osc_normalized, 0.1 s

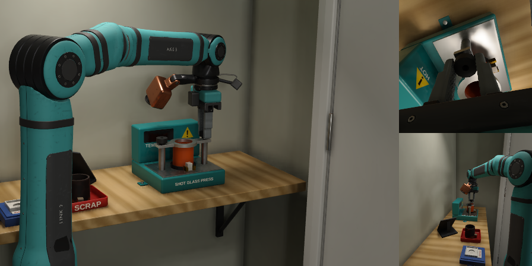R 611 -156 133, 1 0 -100, -77 -64 -1, 27. Camera -1045 -707 573, 92 31 -25, 33 -94 2

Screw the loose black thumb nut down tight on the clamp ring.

[0.000, 0.000, 0.000, 0.002, -0.005, -0.307, 0.69]
